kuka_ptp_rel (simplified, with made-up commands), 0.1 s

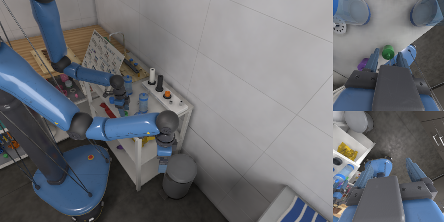R joints 9 30 85 0 -115 -9, 592 -300 240, 0 0 -100, 0 -100 0, 94. L joints -17 -10 102 0 -85 2, 392 119 51, 13 -3 -99, -26 -96 0, 51. Torso joints 815. Base. Camera 523 -698 931, 10 69 -72, 99 -4 11

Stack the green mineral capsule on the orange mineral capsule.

L: PTP_REL {A1 0.01, A2 0.15, A3 -0.97, A4 0.04, A5 0.76, A6 -0.26}
